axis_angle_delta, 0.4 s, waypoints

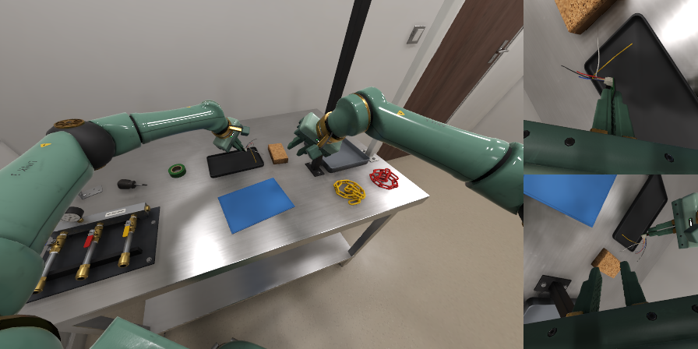R 625 44 970, 35 54 -77, -6 83 55, 26. L 715 271 868, 49 -16 -85, -82 24 -52, 2. Camera 185 23 1282, 68 20 -70, 28 -96 0

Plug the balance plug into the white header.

right position: 0.0 0.0 0.0; rotation: -0.50 0.45 0.74 0.3
left position: 0.2 0.2 -0.2; rotation: 0.73 -0.68 -0.05 2.4; gripper: 0.0
